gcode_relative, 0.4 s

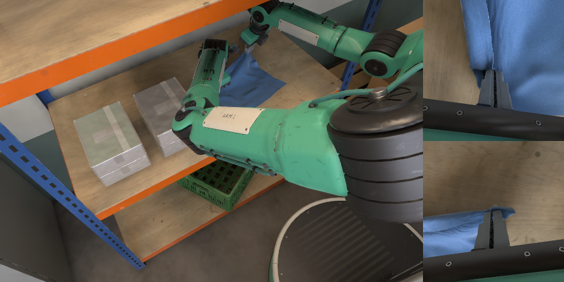R 785 -60 679, 36 3 -93, 23 -97 6, 3. L 732 118 614, 21 -6 -97, -98 -7 -21, 1. Camera 5 480 1412, 54 -23 -81, -49 -87 -7

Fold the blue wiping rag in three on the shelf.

T1 G91 G1 X2.7 Y-7.1 Z2.7 A0.2 B0.1 C0.1 S5.2
T2 G91 G1 X0.0 Y0.0 Z0.0 A0.0 B0.0 C0.0 S0.0
